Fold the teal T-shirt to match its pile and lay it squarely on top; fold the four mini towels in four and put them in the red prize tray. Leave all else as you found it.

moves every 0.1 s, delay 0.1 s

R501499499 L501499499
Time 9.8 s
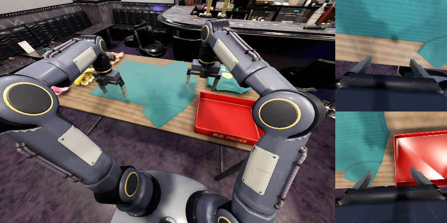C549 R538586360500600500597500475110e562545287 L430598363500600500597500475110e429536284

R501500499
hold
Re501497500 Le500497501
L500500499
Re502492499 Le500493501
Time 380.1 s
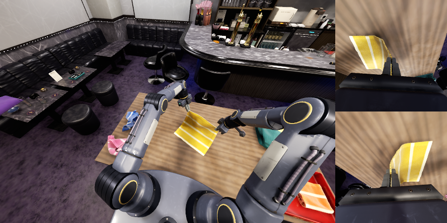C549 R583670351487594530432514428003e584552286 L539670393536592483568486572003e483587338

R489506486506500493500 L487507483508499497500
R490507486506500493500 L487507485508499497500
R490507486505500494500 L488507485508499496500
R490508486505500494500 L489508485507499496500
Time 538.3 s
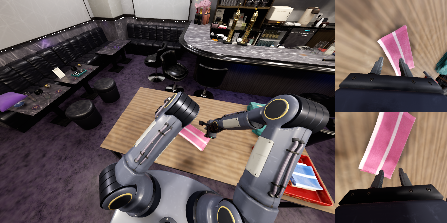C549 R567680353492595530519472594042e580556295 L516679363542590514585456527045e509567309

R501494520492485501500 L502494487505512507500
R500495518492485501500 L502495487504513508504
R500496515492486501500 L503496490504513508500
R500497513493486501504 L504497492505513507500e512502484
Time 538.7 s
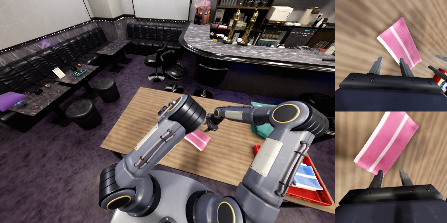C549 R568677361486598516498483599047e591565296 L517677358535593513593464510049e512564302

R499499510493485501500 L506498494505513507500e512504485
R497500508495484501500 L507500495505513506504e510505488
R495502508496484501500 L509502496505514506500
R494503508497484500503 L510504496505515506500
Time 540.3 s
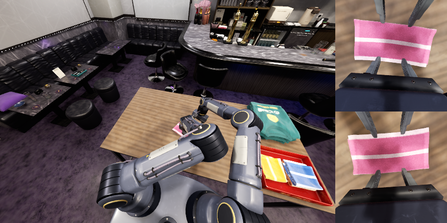C549 R554691373484597482425500566060e582597316 L537690354516597519576500435060e529579286

L499500499500500500500
hold
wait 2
R499499500 L498499500
hold
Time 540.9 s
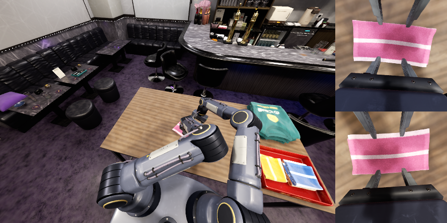C549 R554691373484597482424500565060e581597317 L537691354516597519576500435060e529580286

R498499500
hold
R499499499
hold
R499504499 L498504499
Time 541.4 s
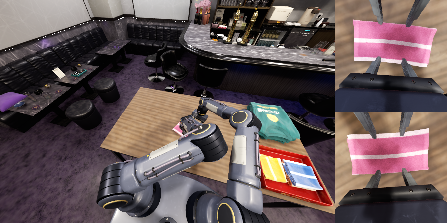C549 R554691373484597482424500565060e581597317 L537691354516597519576500435060e529579286

R497513499 L496513499
R496520499 L495520499
R495523499500501500500 L495522499
R496517500 L496517499e503513506
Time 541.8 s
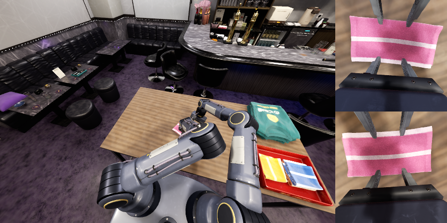C549 R553696373484597482424500565060e580601317 L536697354516597518576500435060e529582289

R498509500 Le502509503
R499501499
L499499500
hold
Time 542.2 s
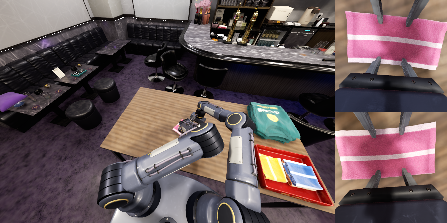C549 R552700374484597482425500566060e579604318 L535700354516597519576500435060e530584290

R499500499
R499502499 L500501499
R499503498 L500502500
R499503498 L500502500
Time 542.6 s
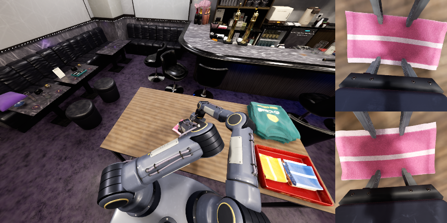C549 R552700374484597482425500566060e579604318 L535700354516597518576500435060e530584291

R498503498 L500502500
R498503499 L500502499
R498503499 L499502500
R499503498 L499502500
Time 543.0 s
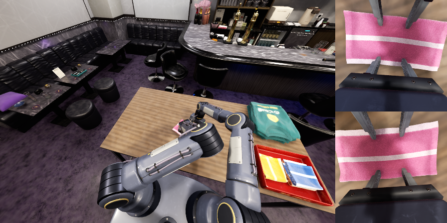C549 R552702373484597482425500566060e579605318 L536701354516597519576500435060e530585291

R498504498 L499502500
L500502500
L500502500
hold
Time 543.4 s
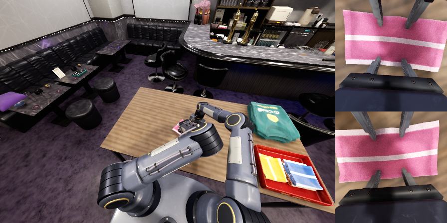C549 R552702373484597482425500566060e579605319 L536702355516597519576500435060e530586292

R499502498499500500490 L499501499500500500490
R499502498499500500490 L499501500500500500490
R498503498500500500490 L499501500500500500490
hold
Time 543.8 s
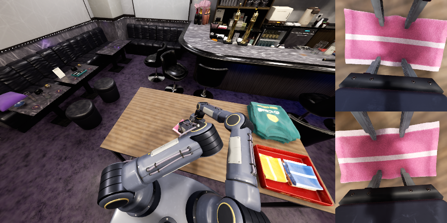C549 R552702373484597482425500566050e579605319 L536702355516597518576500435060e530586292

R499503498500500500503 L500502500500500500494
L500502499500500500504
R499502498500500500494 L499501499500500500493
R499502498500500500490 L499502499500500500490
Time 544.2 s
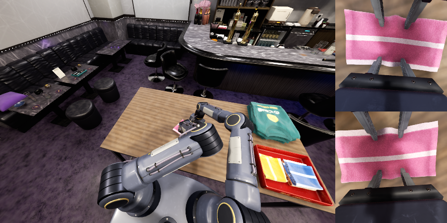C549 R552702373484597482425500566053e579605319 L536702355516597519576500435054e530587292

R499503498500500500490 L499502499500500500490
L499502499500500500490
R499503499499500500503
L499502499500500500503
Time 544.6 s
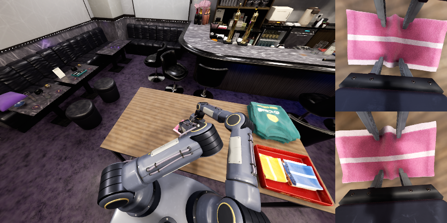C549 R552702373484597482425500566046e579605319 L536702355516597519576500435044e530586292

R499503498500500500490 L499502499500500500494
R499503498500500500490 L499502499500500500490
R499502498500500500490 L499502499500500500490
hold
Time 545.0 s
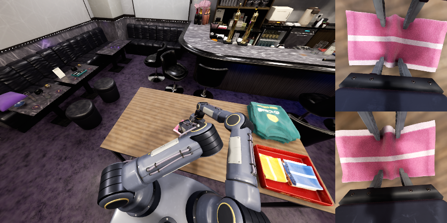C549 R552702373484597482425500566046e579605319 L536702355516597519576500435037e530586292

R499503498 L499502499500500500503
R499503499500500500504
R499503499500500500495 L499502499500500500495
L499502499500500500490
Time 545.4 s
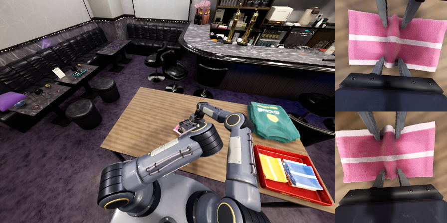C549 R552702373484597482425500566036e579605319 L536702355516597519576500435040e530586292

L499502499500500500490
R499503498500500500490
L499502499499500500503
R500503498500500500503
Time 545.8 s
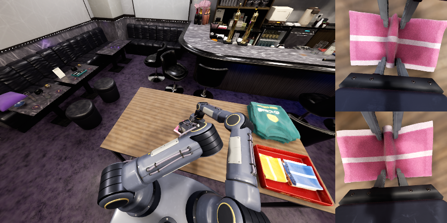C549 R552702373484597482425500566031e579605319 L536702355516597519576500435030e530586292

R500503498500500500494 L499503499500500500495
hold
L499502499500500500490
R499503498499500500490
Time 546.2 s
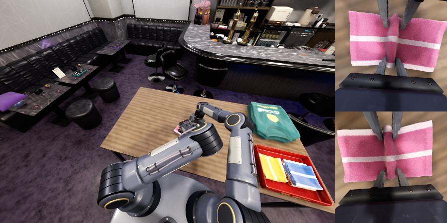C549 R552702373484597482425500566033e579605319 L536702355516597519576500435023e530586293

R499503498499500500490 L499502499500500500503
R499503499500500500503
R499503499500500500495 L499502499500500500495
hold
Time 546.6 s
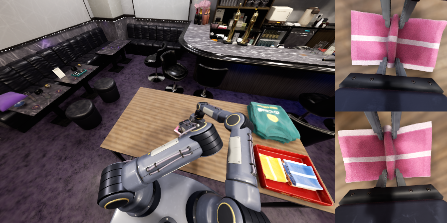C549 R552702373484597482425500566023e579605319 L536702355516597519576500435023e530586293

R499503498500499500490
R499502498500499500490 L499503499500500500490
R499503498500500500500 L499503499500500500490
R499503499500500500503 L499502499
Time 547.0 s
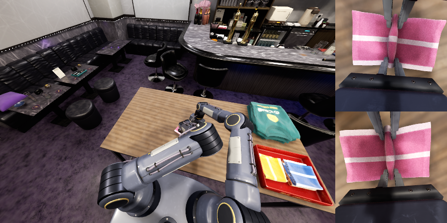C549 R552702373484597482424500565017e579605319 L536702355516597519576500435018e530586293

R499503498500500500494 L499502499500500501493
R499503498500500500490
R500503498500500500490
R500503498500500500490 L499503499499500500504
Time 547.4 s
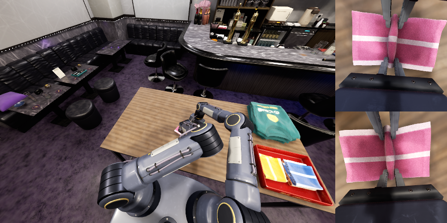C549 R552702373484597482424500565017e579605319 L536702355515597519576501435018e530587292

L499502499
hold
R499503499499500500494 L499502499500500500490
R499503499499500500494 L499503499
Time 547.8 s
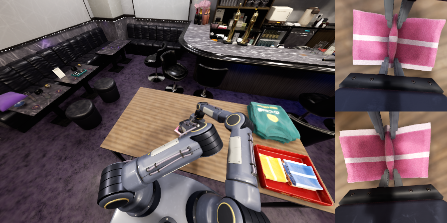C549 R552702373484597482424500566009e579605319 L536702355516597518576500435015e530587292

R499503498500500500495
R499503498500500500495 L499502499
R499503498500500500495 L499502499500500500494
L499503499500500500494
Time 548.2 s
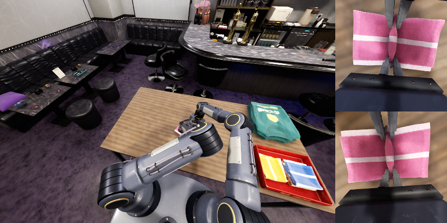C549 R552702373484597482424500566009e579605319 L536702355516597518576500435011e530587292

L499502499500500500494
hold
hold
L498503499
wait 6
R499500499 L499499499
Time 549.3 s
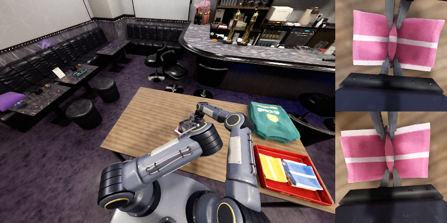C549 R552702373484597482424500566008e579605319 L536702355516597519576500435011e530586293

R499496499 L498495499
R499491498 L498491499
R499486498 L499486498
R500482499 L499483498
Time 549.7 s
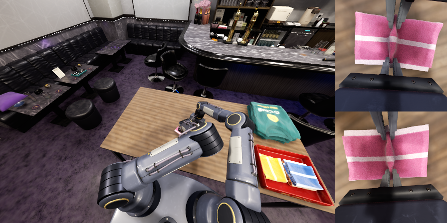C549 R552700373484597481424500566008e579604318 L536700355516597518576500435010e529585292

R500483499 L499483499
R500483500 L499484500
R499484500 L499484499
R499486500 L499487499e501496493
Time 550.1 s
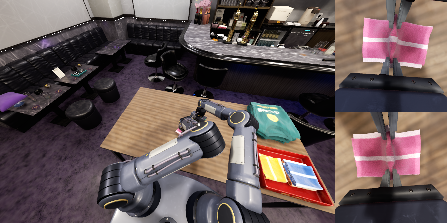C549 R552693373484597481424500566008e580599317 L536693355516597519576500435010e528580289

R499490499 L499491499e501498495
R500495499 L499495499
hold
hold
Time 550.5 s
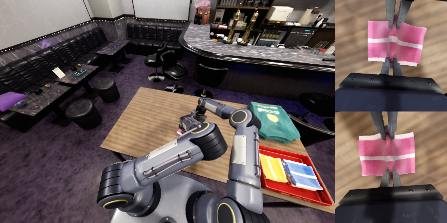C549 R552690373484597481424500566008e580597317 L536690355516597518576500435010e528579287

hold
R499493500 L499494499
R499486500 L499487499
R499477500 L499478499
R499472499 L499473499
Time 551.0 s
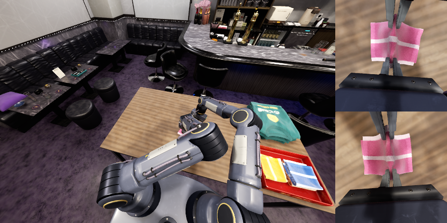C549 R552687373484597481425500566008e580595316 L536687355516597519576500435010e528577286

R499469499 L499470499e497488488
R499469500 L499470499
R500471499501502500500 L499472499500503500500
R501475499502506500500 L500475500501507500500
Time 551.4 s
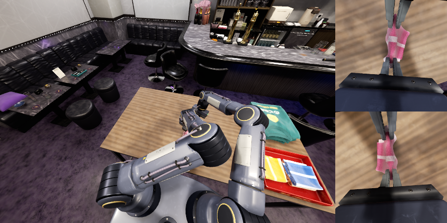C549 R552675373484597482425500566008e580588314 L536675355516597519576500434010e526571281

R502479498502510500500 L500479501502510500500
R504483497502513501500 L500482502502513500500
R507485495503515501500 L501485503502514500500e493492503
R509486494503515500500 L501486504503514500500
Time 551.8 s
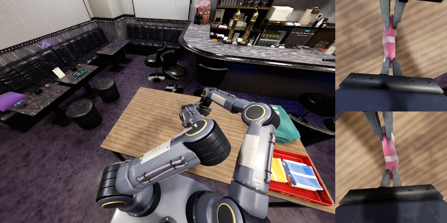C549 R553667372481597487435497576008e583581311 L536667356519597518564502423009e523565280

R509486493503515500500 L502487504503514500500
R510487492503515500500 L501488504503515500500
R510489492503514500500 L501489505503515500500
R510489492502514500500 L501489505503514500500
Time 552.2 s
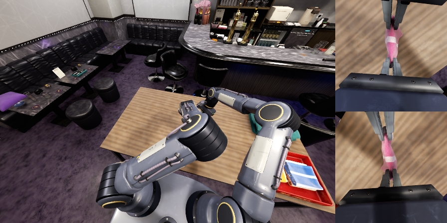C549 R558662370480598496452494588008e588573304 L537662358522596518547506412009e519562282

R509489493502515500500 L501489505503514500500
R508489493503515501500 L501489505503514500500e494495506
R506490493505514501500 L501490505504514501500
R506490493505514501500 L501490505505514501500
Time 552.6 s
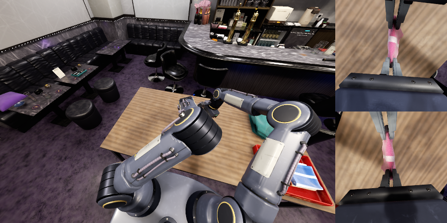C549 R561658367479598503470490595008e590566298 L538658360525595517529509405008e516559284

R505490494506514501500 L501491504506514502500
R505491494506514502500 L502491504506514502500
R505492493506514502500 L503491504506514502500
R505491493505514501500 L504491505505514501500
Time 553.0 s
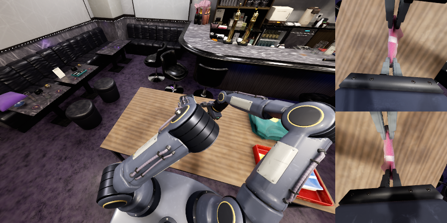C549 R564654365478596515490482598008e592559290 L539654362527594520510518402008e514557285

R504491493505514501500 L503492505505513501500e498498502
R504492493506514501500 L504492505506513501500
R504493493506513502500 L505493504506513502500
R503493493506513502500 L504493504506513502500
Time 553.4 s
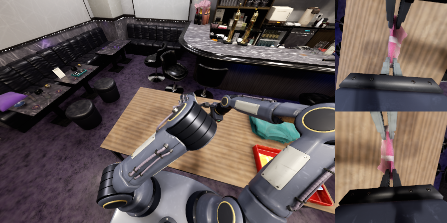C549 R566651362481594527509474596008e592553283 L542651364529593522491525404008e512555286

R502494494505511501500 L503494504505511501500
R501496495503508501500 L502496502504508500500
L501498501502505500500
R500498498501502500500
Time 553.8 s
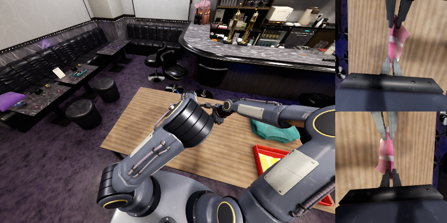C549 R567650360483592535522469593008e591549278 L543650366531592523478531407008e510554287

hold
hold
R499499500
hold
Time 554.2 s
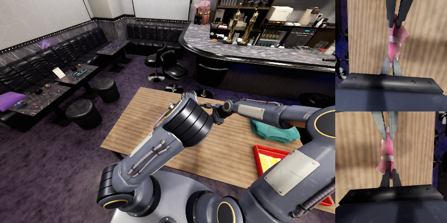C549 R567649360483592535523469592008e590549278 L543650366531592523477531408008e510554287

hold
B500496500
B499489500
B498480500
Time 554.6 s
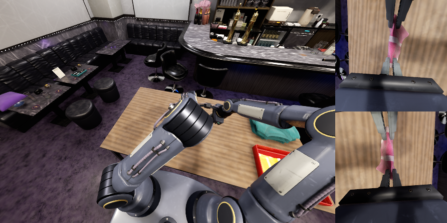C549 R567649360483592535522469592008e591549278 L544650366531592523477531408008e510554287

B496472500
B496464500
B495456500
B494448500
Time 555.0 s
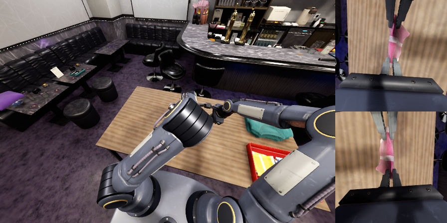C549 R567649360483592535522469592008e589549278 L544650366531592523477531408008e509554288

L501499499 B493442500
B493437500
B493433500
B492429500
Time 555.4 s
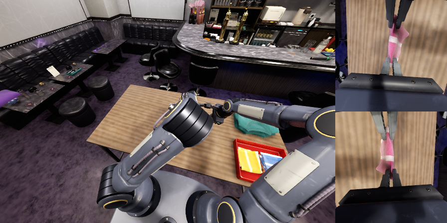C549 R567649360483592535522469592008e588549279 L544650366531592523477531408008e507554288

B492428500
B491424500
B491425500
B491426500
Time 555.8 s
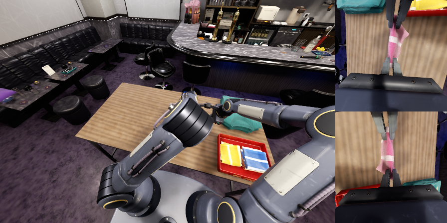C549 R567650360483592535522469592008e587549279 L544650366531592523477531408008e506554289

B492429500
R498499500500501500500 B493432500
B493435500
B493439500
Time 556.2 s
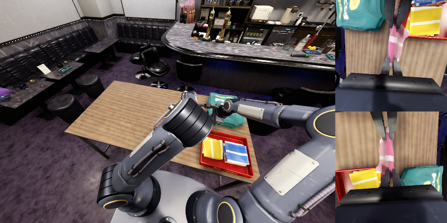C549 R567650360483592535523469592008e587549279 L543650366531592523477531408008e507554289

B493444500
B495452500
B496459500
B497467500
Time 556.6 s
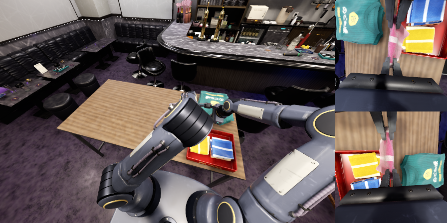C549 R566649360483592535523469592008e588549279 L543650366531592523477531408008e508554288

B497476500
B498484500
hold
R499499499
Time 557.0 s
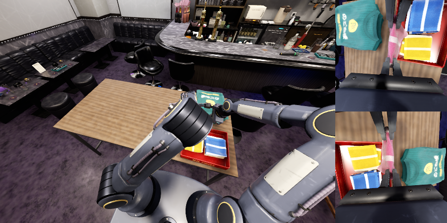C549 R566649360483592535523469592008e589549278 L543650366531592523477531408008e509554288

hold
hold
hold
R500499499
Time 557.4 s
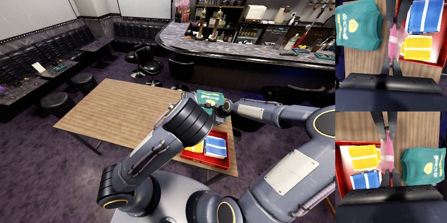C549 R567650360483592535523469592008e590549278 L543650366531592523477531408008e510554287

hold
hold
hold
hold
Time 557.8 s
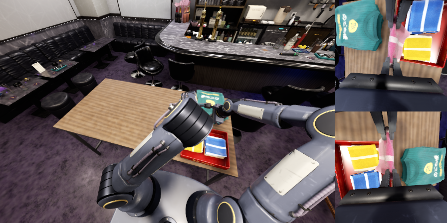C549 R567650360483592535523469592008e590549278 L543650366531592523477531408008e510554287

hold
hold
hold
hold
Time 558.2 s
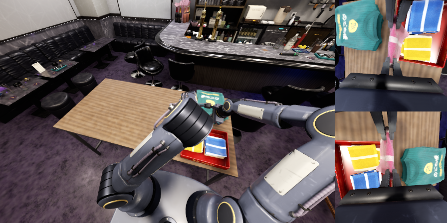C549 R567650360483592535523469592008e590549278 L543650366531592523477531408008e510554287

hold
hold
hold
hold
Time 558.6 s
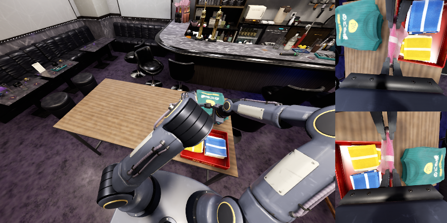C549 R567650360483592535523469592008e590549278 L543650366531592523477531408008e510554287

hold
hold
hold
hold
